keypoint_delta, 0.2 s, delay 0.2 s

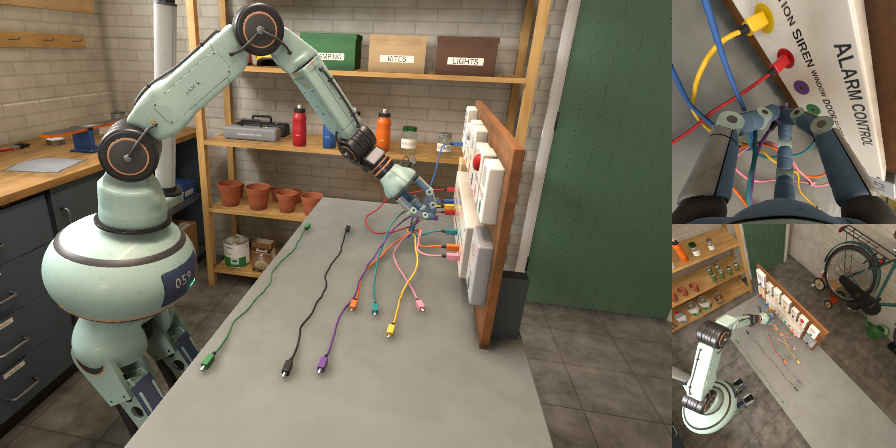R 249 376 1064, 76 62 -20, 9 -40 -91, 3, tips 0 -14 146, 2 1 145, -10 8 147. Base. Camera 477, 1 36 93, 100 -3 0

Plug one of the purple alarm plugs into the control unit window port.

R506503500507491493505494502t500507497i494497496m508493495 B500500500
